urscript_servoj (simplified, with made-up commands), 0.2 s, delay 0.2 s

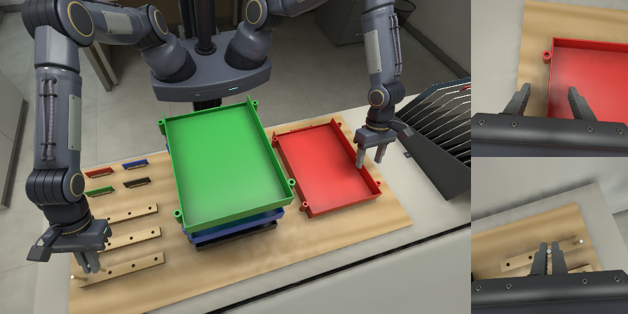R joints 14 51 -8 60 -13 33 -1, 698 -424 138, 49 -11 -87, -22 -98 0, 6. L joints 22 44 0 84 -18 22 -12, 600 392 82, 42 0 -91, 0 -100 0, 60. Torso joints 587. Base. Camera 861 -148 749, -50 17 -85, 28 96 3
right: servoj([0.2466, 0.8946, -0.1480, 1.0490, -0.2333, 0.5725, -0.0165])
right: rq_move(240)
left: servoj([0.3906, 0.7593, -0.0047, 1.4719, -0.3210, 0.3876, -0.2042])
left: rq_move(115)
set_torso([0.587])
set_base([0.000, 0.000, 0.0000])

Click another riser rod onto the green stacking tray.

right: servoj([0.1569, 0.7548, -0.1284, 1.0298, -0.2425, 0.7577, -0.0399])
right: rq_move(255)
set_base([0.000, 0.000, 0.0001])
